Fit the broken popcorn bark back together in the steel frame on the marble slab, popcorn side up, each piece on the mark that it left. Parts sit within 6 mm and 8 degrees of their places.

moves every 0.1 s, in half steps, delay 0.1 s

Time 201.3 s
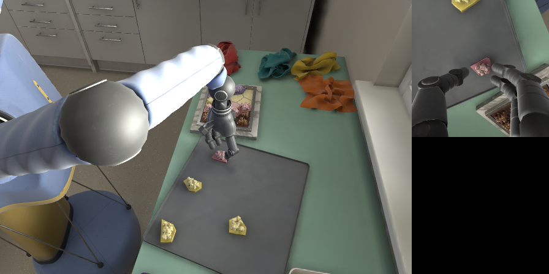C547 R510696418501600501443500582047t500464677i515534678m485534679e463572326

R496504501500488500500e501498504
R496510499498478500500
R496516501498484500500
R497520503
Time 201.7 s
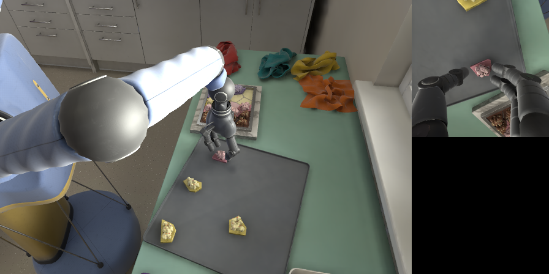C547 R509698418500600500435500576047t500464677i515534678m485534679e463571327

R499516502
R498508500t500504500i500496500m500495500
R496502501t500512500i500488500m500487500
Rt500512500i500488500m500487500
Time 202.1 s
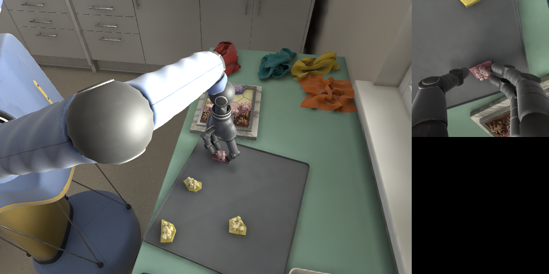C547 R509701418500600500435500576043t500467677i515532678m485531679e464573328

R499498502t500504500i500497500m500499499
Rt500503498i500500499m500498498
Rt500506497i500498498m500496497
Rt500507497i500495498m500493498
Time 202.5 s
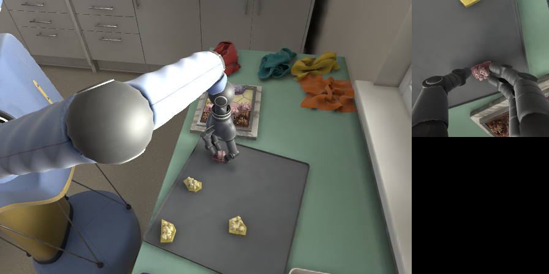C547 R509701418500600500435500576036t500470677i515529678m485528678e464574328

R498492500m500494498
R497484503t500508498i500494499m500493499
R497466505500502500500
R500448510500504500500
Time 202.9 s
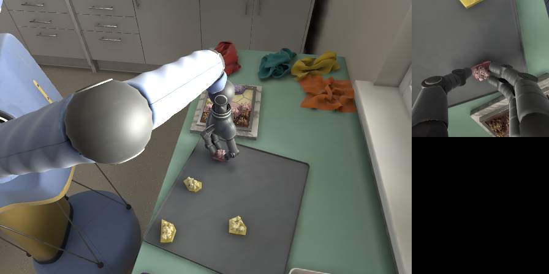C547 R509699418500600500435500576035t500471676i515528678m485528678e464573327

R504436526500514500500e489472521
R507438544498524500500
R513456569496538499500
R519476592494552499500
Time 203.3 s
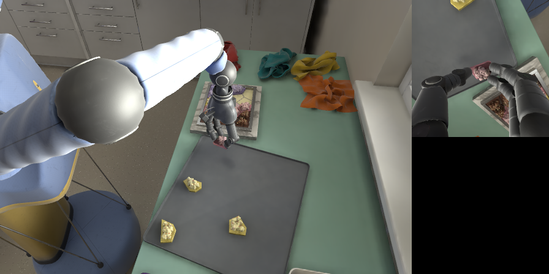C547 R511687425500600500446500584035t500471676i515528678m485528678e462567332

R521488612492562500500e536512621
R524496622493568498500e533518634
R523498628493572496500e530526639
R523498626492572494500e525532642
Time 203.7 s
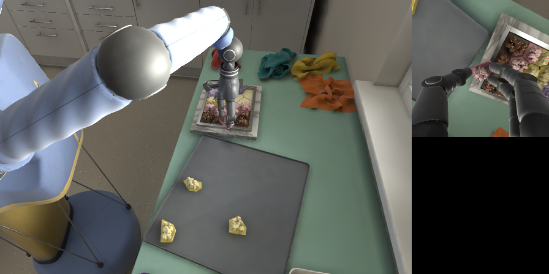C547 R517685450498600494493506600035t500471676i515528678m485528678e468569357

R522498624492570494500e517534642
R521500618492566494500e505534639
R518500599494554493500e490516626
R512504575496542493500e477498607
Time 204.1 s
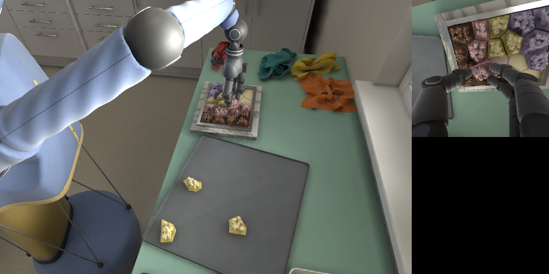C547 R523685476497599489544511589035t500471676i515528678m485528679e472575389

R508508548499528494500e477492574
R505516528499516496500e485498547
R503520512e494502526
R501520504e499504511
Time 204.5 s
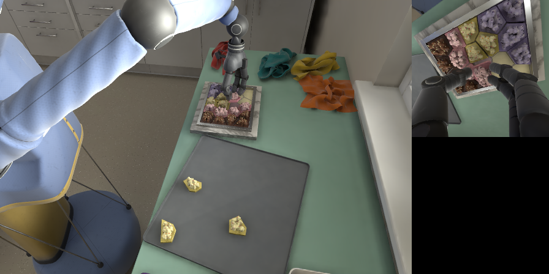C547 R525688486497599487560512579035t500471676i515528678m485528679e467574407

R498514499e502506501
R498506499
hold
R498498500
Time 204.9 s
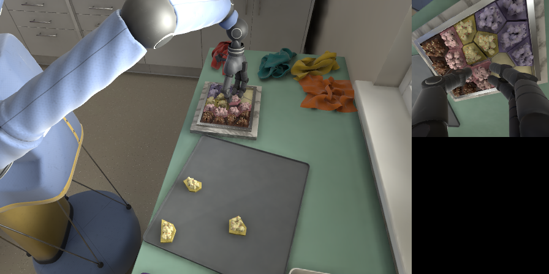C547 R525691486498599487560511579035t500471676i515528678m485528679e467574408

hold
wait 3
R498498499
hold
R498498500
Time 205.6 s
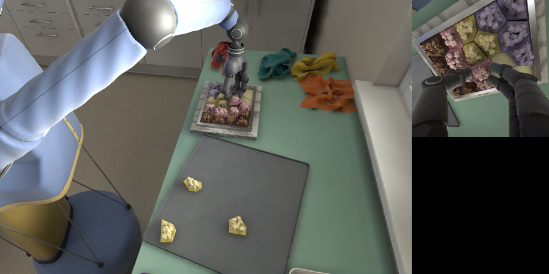C547 R525691486498599488560511579035t500471676i515528678m485528679e467574407

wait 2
R499498506500500498500
R500498510501498498500
R499502513501496498500
R500508510
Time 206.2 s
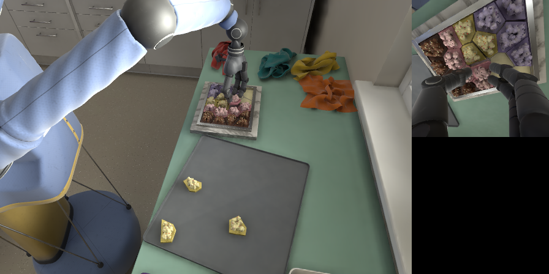C547 R525691487499599488560510580035t500471676i515528678m485528679e467574408

R500514508500498498500
R499514502
R498510500
R498506499
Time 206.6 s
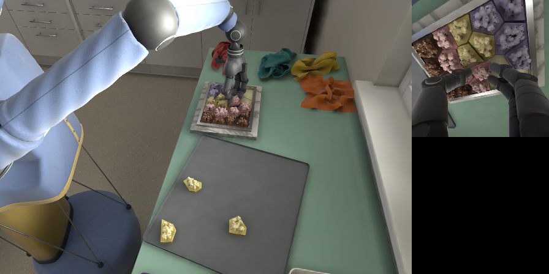C547 R525695488500599488558510581035t500471676i515528678m485528679e468576409

R497504495
R494500491
R494498491
R494500493t500506499i500495499m500495499
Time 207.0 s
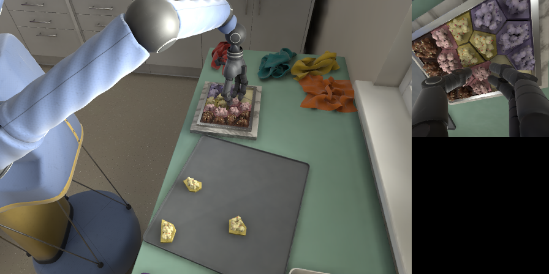C547 R525696487500599488558510581035t500471676i515528678m485528679e468576408

R497500495t500502500i500498500m500498500
R498496499t500499500i500501500m500501500
R498490500t500498500i500502500m500502500
R498484500i500503500m500502500
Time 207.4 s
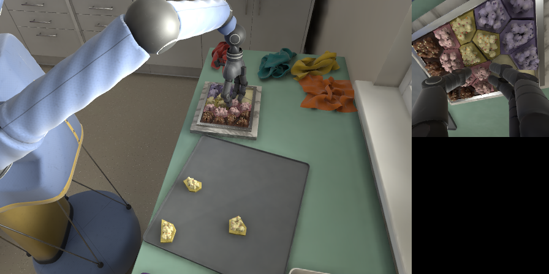C547 R525696486500599488558510581037t500470677i515528678m485528679e469576406

R497472497500498500500m500502500
R498466492500494502500t500497500i500503500m500504500e489480499
R497472478500482502500t500493500i500506500m500507500
R497484462501470504500
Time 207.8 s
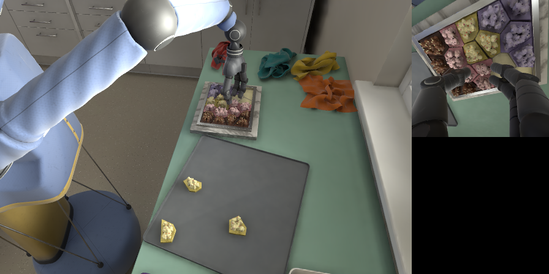C547 R525691485500599488557510582041t500468677i515531678m485531679e467572405

R497492439501454506500m500504499
R496496418502438508500
R496498400504426507500e488460417
R496496390504418509500e480454412
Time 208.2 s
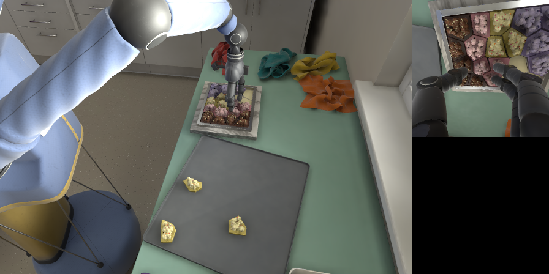C547 R524689472500599489524510596053t500461677i515537678m485537678e466566393

R495496386502412510500
R495496388502412508500
R495498388502412508500e473462422
R495496388502414508500e466462430
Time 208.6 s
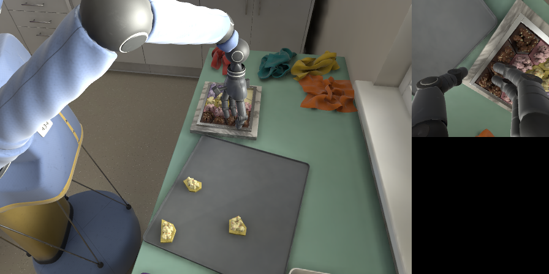C547 R523689447500600492459507591053t500461677i515537678m485537678e460555373

R495496388502414508500e465466434
R495496388501414506500e466470436
R495496394503418505500e467472442
R495496402503422505500e476486438
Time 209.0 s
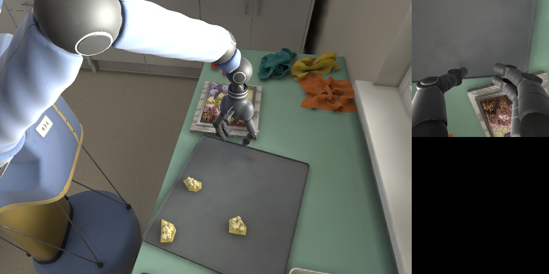C547 R522689422500600495411502546053t500461677i515537678m485537678e451546357

R497496406501426504500e489506420
R497498406500428502500e494520409
R495496404500426502500e493524403
R494496409500428502500e491526405
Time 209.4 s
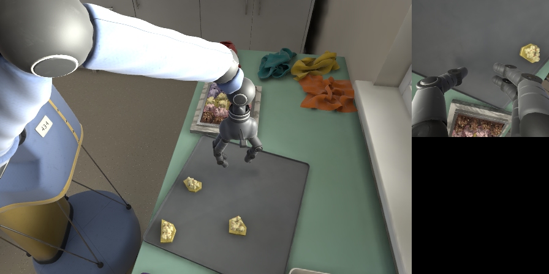C547 R521689399500600497401499489053t500461677i515537678m485537678e446546339

R496496408500428502500e488530408
R496496408500428502500e486532411
R496496408500426502500e482534412
R494498411500428502500e481536416
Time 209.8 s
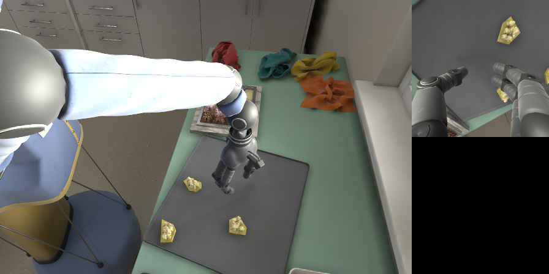C547 R520689378500600499422499438053t500461677i515537678m485537678e442551317

R495502413500430502500e482538420
R495508423500438500500e485538432
R496516441500452500500e493538446
R497520464500470500500e503540462
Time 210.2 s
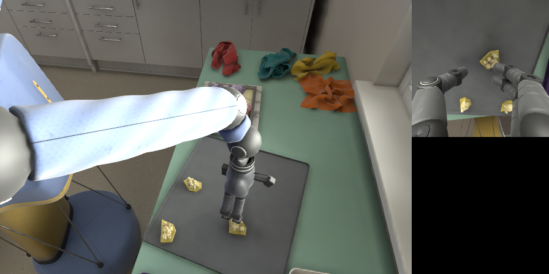C547 R519690359500600501464501407053t500461677i515537678m485537678e436559299

R498522482498486500500e512536474
R497518495498494500500e514532482
R498510500e513528486
Re508522490
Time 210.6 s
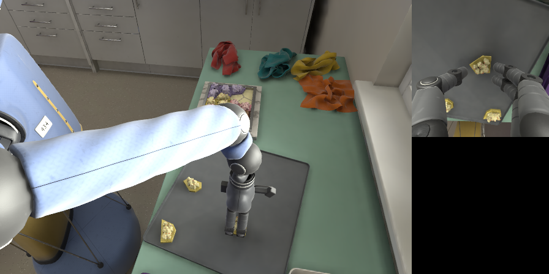C547 R519696353499600501479501402053t500461677i515537678m485537678e437566292

R499498502
hold
hold
hold
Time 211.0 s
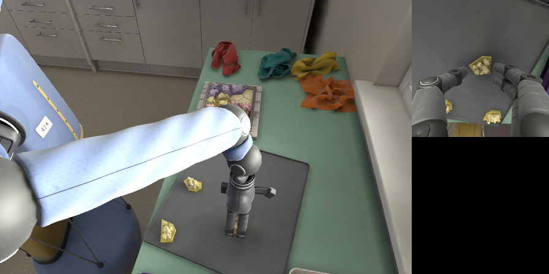C547 R519696353500600500479500402053t500461677i515537678m485537678e438568291

hold
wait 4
R497502503e506516490
R496510501500498498500e508528484
R498518500e510532483
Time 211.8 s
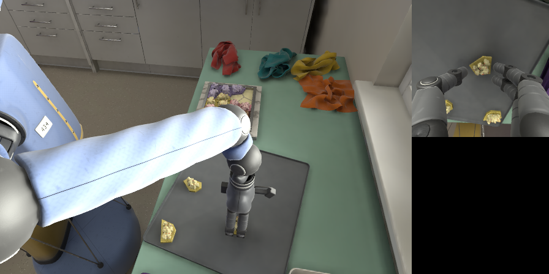C547 R519697353500600500479500402053t500461677i515537678m485537678e438569290

R499518502e513534485
R499516502e511532485
R499510502t500505500i500495500m500496500e509528485
Rt500513500i500487500m500488500
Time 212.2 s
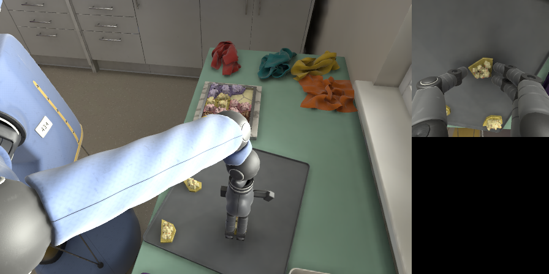C547 R519701353500600500480500402053t500461677i515537678m485537678e440575287

Rt500513500i500487500m500488500
Rt500502499i500499499m500494500
Rt500504498i500498498m500499499
Rt500507497i500495498m500497498
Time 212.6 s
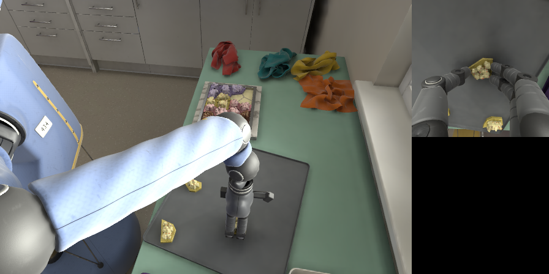C547 R518702353500600500480500402042t500467678i515531679m485531679e440577286

Rt500510497i500493498m500496498
R498492500e502512493
R499484502m500494499e501518487
R499468504e499516488
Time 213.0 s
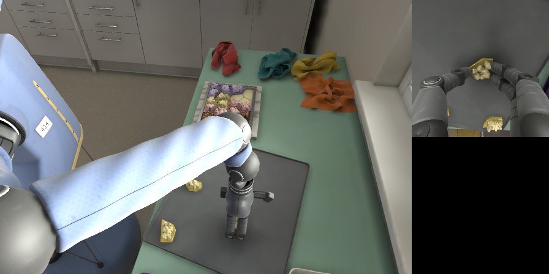C547 R519701353500600500480500402041t500468676i515531678m485532678e440578286

R498450509500504500500
R500440525500512500500
R503440545500518500500
R509456568500528500500
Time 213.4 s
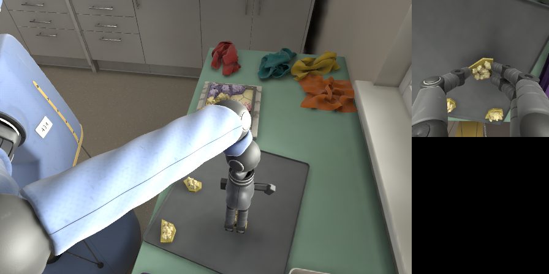C547 R519692356501600501475501403041t500468676i515531678m485532678e439577285

R512474590500540500500e539476567
R512488608498548500500e549478581
R514492622500554500500e558494585
R513498627500558500500e560508584
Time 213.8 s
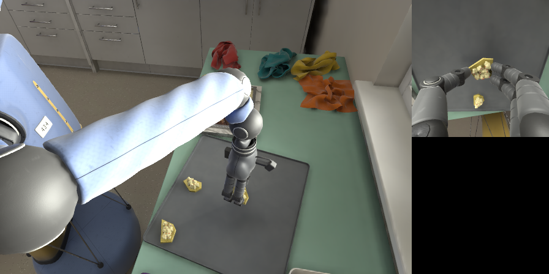C547 R522686374501600500449500414041t500468676i515531678m485532678e447571299

R513498627502558500500e558512587
R515498628502558500500e555514589
R516498630502558500500e554518594
R514498631501558498500e551520597
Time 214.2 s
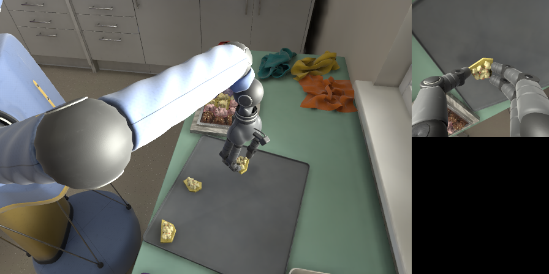C547 R526686402500600500416500445041t500468676i515531678m485532678e460572320

R513496629501558498500e540510603
R513496627502556500500e533508609
R513496629500558500500e523496620
R515498628500558498500e521502620
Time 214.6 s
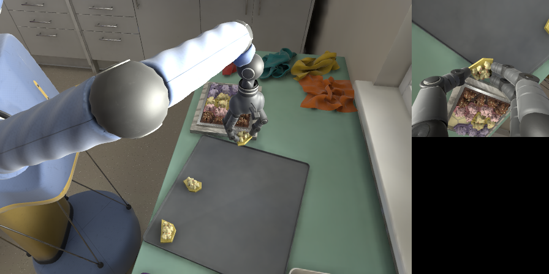C547 R530686431500600500401500487041t500468676i515531678m485532678e469574344

R515498628501556498500e524520614
R515500628501558498500e513516620
R514498624501558498500e504512625
R513496620501554498500e504526618
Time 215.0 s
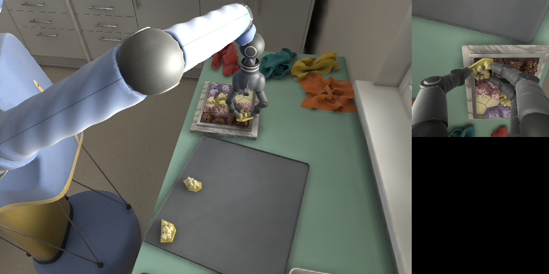C547 R534686459499600500405499531041t500468676i515531678m485532678e473575372

R511498613501550498500e498522616
R511500594501544498500e492516603
R508500572500534498500
R503510547502522500500
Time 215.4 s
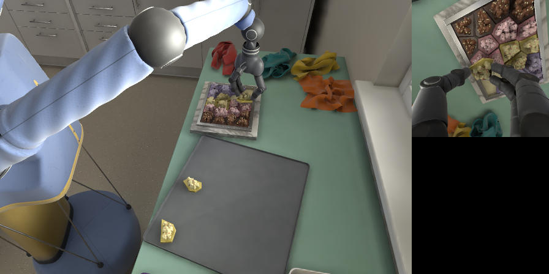C547 R538686484500600500424500565041t500468676i515531678m485532678e472578397

R503518528502512500500
R502522510
R499520504
R496512501
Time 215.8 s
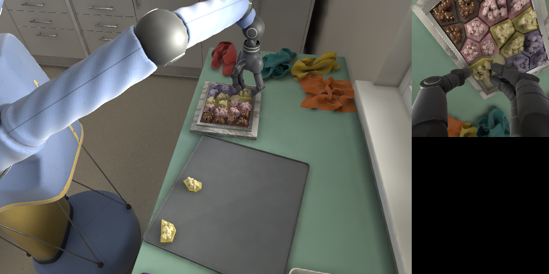C547 R539690491499600500432499573041t500468676i515531678m485532678e473583404

R496506501500500498500
hold
hold
hold
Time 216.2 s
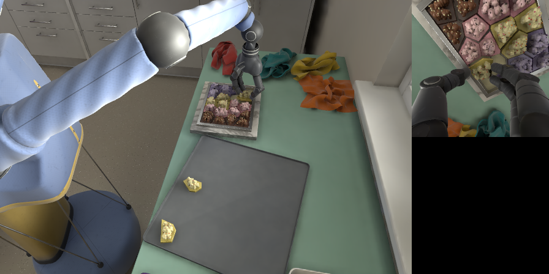C547 R539692491500600500432500573041t500468676i515531678m485532678e474584404

hold
hold
R498498499
hold
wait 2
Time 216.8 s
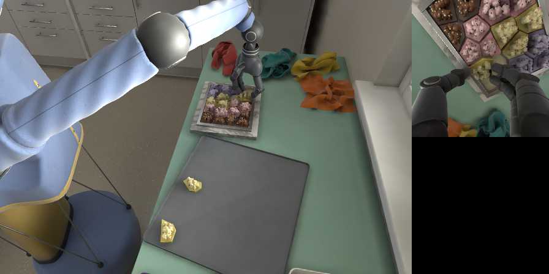C547 R539692491500600500432500573041t500468676i515531678m485532678e474584403

R499504502
R499510502502500501500
R499514502
R498514500
R499512502
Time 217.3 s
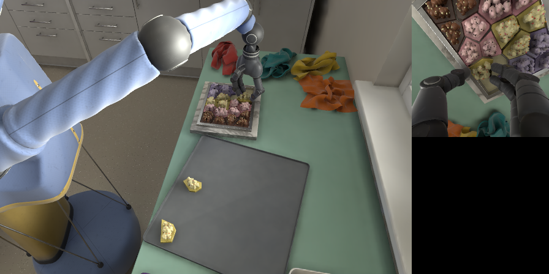C547 R539695491499600501432499573041t500468676i515531678m485532678e475586403

R498508500
R498504499
R499502494t500506499i500495499m500495499
R499500496t500502500i500498500m500498500
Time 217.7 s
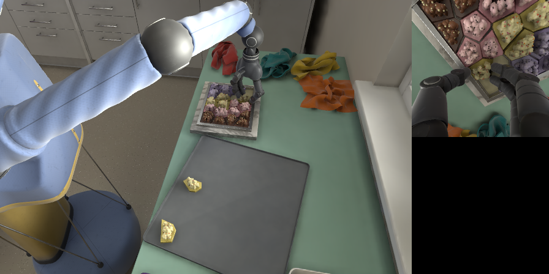C547 R539697491499600501432499573041t500468676i515531678m485532678e475587402

R498498499t500499500i500501500m500501500
R498492500t500498500i500502500m500502500
R498484500t500497500i500502500m500502500
R496470499
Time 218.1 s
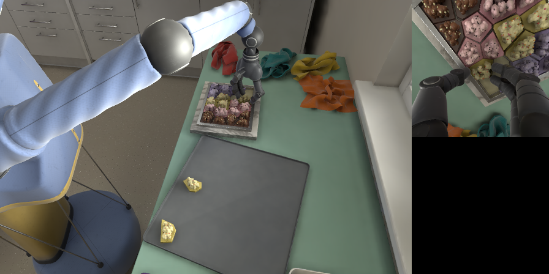C547 R539697490499600501432499573044t500467677i515533678m485534678e475587402

R495460495500496500500t500496500i500503500m500503500
R487466482500484500500t500495500i500505500m500504500
R480480470500472500500e493472473
R473490451500458500500
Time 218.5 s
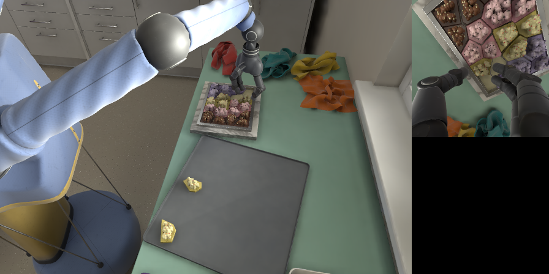C547 R538690488499600501428499569052t500462677i515536679m485537678e474582399

R465494432500442500500
R455498416500428500500
R449498410500420500500e481452414
R447496404500418500500e475448416
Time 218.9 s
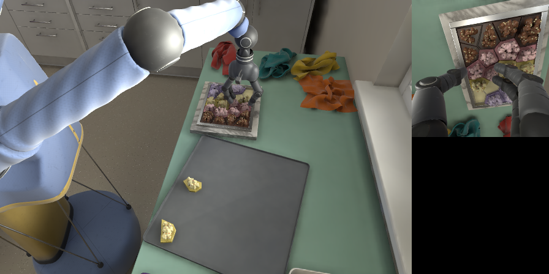C547 R531689474500600501406500533056t500460677i515538679m485538678e471573384

R447496402498416500500e471452416
R447496404499416502500e468456421
R447498404499414502500e464458422
R447496404500414502500e460458423
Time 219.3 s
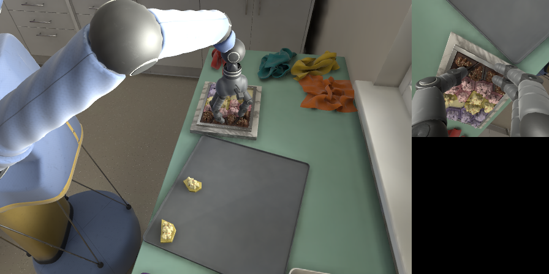C547 R519689453500600501405500469056t500460677i515539679m485538678e464561364

R447498404500416502500
R447496402498414500500
R448496406498416500500
R448496406498416500500e449466434
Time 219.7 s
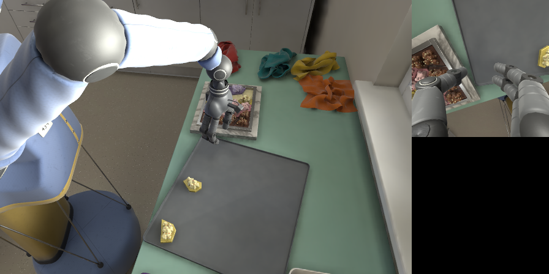C547 R507689431500600501445501417056t500460677i515539679m485538678e453551346

R447498404498416500500e447468435
R448496406499416502500e447472435
R448496408499418502500e450482430
R453500417498424500500e471516408
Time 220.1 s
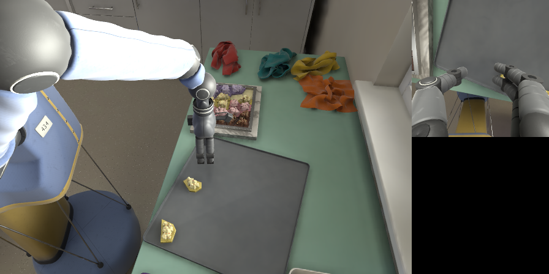C547 R495689409500600501507501400056t500460677i515539679m485538678e440543331

R459506428498436500500e495550394
R472516445499452502500e509560411
R479522464498466500500e515556437
R487522482498480500500e520546462
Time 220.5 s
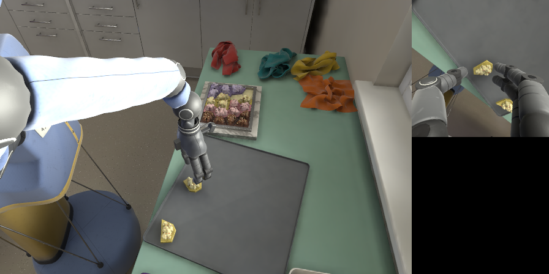C547 R486691393500600501554501416056t500460677i515539679m485538678e436551310

R492518494498492500500e520536481
R496512501e519532485
R498506500e515528486
Re510518491
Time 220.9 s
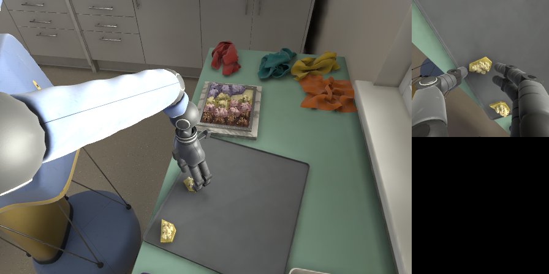C547 R484696390500600500561500421056t500460677i515539679m485538678e439558304

hold
hold
hold
hold
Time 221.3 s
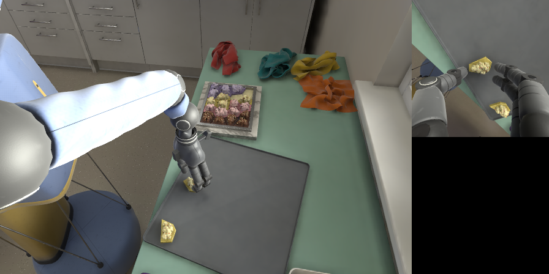C547 R484696390500600500561500421056t500460677i515539679m485538678e440560303

R499504502e509516494
R499512504e516530488
R499518504e519536487
R497518503e521536486
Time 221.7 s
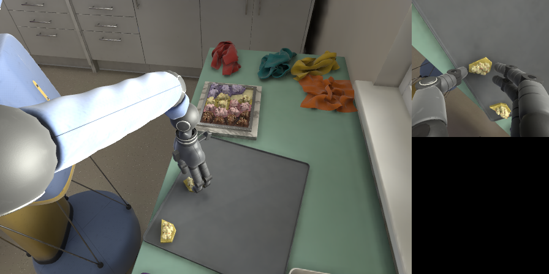C547 R484698390500600500561500421056t500460677i515539679m485538678e442563302

R496514501e519534485
R499510502t500504500i500495500m500495500e513530486
Rt500512500i500487500m500487500e508520490
Rt500512500i500487500
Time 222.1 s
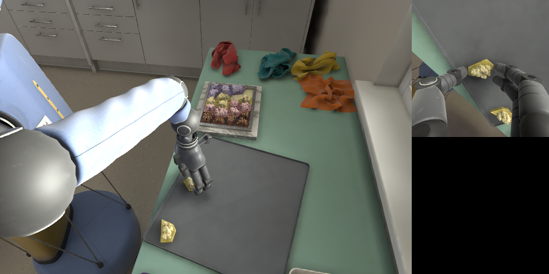C547 R484702390500600500561500421054t500461677i515538679m485537678e446569299

Rm500487500
Rt500503499i500496498m500499499
Rt500506498i500494498m500499499
Rt500508497i500493497m500498498
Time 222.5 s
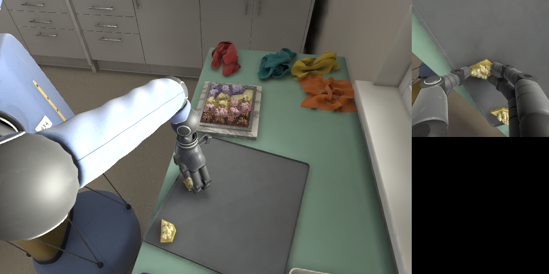C547 R484702391500600500561500421041t500466678i515532680m485527679e446570299

hold
Ri500492498
R498492500e500510492
R499482502e502518485
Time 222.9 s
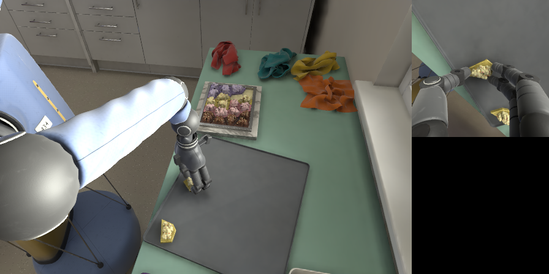C547 R484702391500600500561500421041t500467677i515533679m485528678e446570299

R499464504e500518484
R500446510500504500500t500508498i500491498m500496499
R507438527499514502500t500509498i500490498m500495499
R516440548499522502500
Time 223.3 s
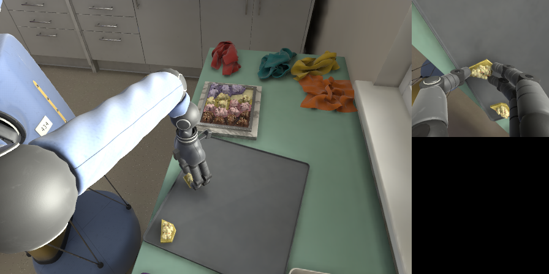C547 R485695391501600501560500420041t500467677i515533679m485528678e445571297

R528456571499534502500
R535476592499546502500e539474593
R544490611497556503500e549478616
R546494620497560503500e558500618
